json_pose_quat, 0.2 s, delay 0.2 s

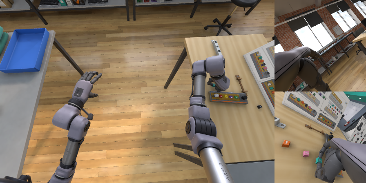R 597 -388 16, 0 0 -100, -18 -98 0, 6, tips 16 30 109, 22 56 110, 5 45 63, -12 43 56, -28 40 51. L 428 271 108, 63 -10 -77, -77 5 -63, 96, tips 15 12 123, 26 -105 124, 5 -106 125, -16 -106 122, -40 -102 103. Base. Camera 215 11 683, 36 7 -93, 20 -98 0
{"right": {"position": [0.597, -0.388, 0.016], "rotation": [0.000, 0.996, -0.090, -0.002], "gripper": 0.006, "thumb": [0.016, 0.030, 0.109], "index": [0.022, 0.056, 0.110], "middle": [0.005, 0.045, 0.063], "ring": [-0.012, 0.043, 0.056], "little": [-0.028, 0.040, 0.051]}, "left": {"position": [0.428, 0.271, 0.108], "rotation": [0.209, -0.639, 0.692, -0.264], "gripper": 0.096, "thumb": [0.015, 0.012, 0.123], "index": [0.026, -0.105, 0.124], "middle": [0.005, -0.106, 0.125], "ring": [-0.016, -0.106, 0.122], "little": [-0.040, -0.102, 0.103]}, "base": [0.000, 0.000, 0.000]}

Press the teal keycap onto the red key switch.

{"right": {"position": [0.595, -0.389, 0.013], "rotation": [-0.001, 0.996, -0.090, 0.001], "gripper": 0.000, "thumb": [0.017, 0.040, 0.105], "index": [0.021, 0.047, 0.105], "ring": [-0.012, 0.043, 0.055], "little": [-0.027, 0.040, 0.051]}}
